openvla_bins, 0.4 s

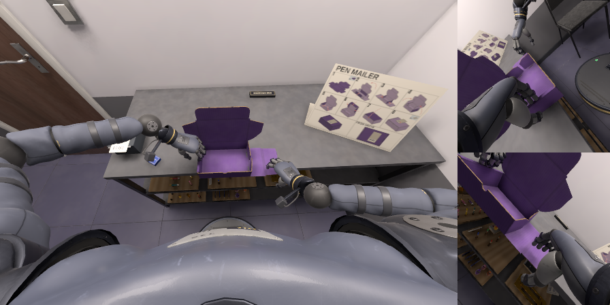R 193 100 654, -7 32 94, -37 -89 28, 69, tips 15 5 124, 21 89 126, 4 89 125, -13 89 122, -27 89 109. L -147 23 651, 3 48 88, -100 -4 5, 26, tips 15 -26 125, 21 -67 126, 4 -67 125, -12 -68 121, -27 -69 110. Base. Head -3 60. Camera 1460, 0 -50 -87

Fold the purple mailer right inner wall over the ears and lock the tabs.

136 167 140 153 146 171 223 128 123 128 128 133 128 128 133 128 128 133 128 128 132 126 128 128 128 128 128 128 84 128 128 128 128 128 128 128 128 128 128 128 128 128 128 128 128 128 128 128 128
